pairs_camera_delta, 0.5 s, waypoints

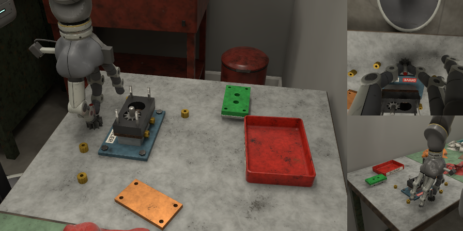R -176 -14 799, 2 79 61, 21 -60 77, 7, tips 0 -16 175, 30 95 176, 0 14 178, -30 95 176. Base. Camera 512, -3 -80 -60

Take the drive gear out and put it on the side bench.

position x=+0 y=+0 z=+0 rotation rx=-0.1 ry=+0.1 rz=+0.0 grip=+15 thumb thumb_x=+0 thumb_y=-8 thumb_z=+0 index index_x=+0 index_y=+15 index_z=-8 middle middle_x=+0 middle_y=+8 middle_z=+0 ring ring_x=+0 ring_y=+14 ring_z=-8 | base forward=+0 left=+0 turn_left=+0.0
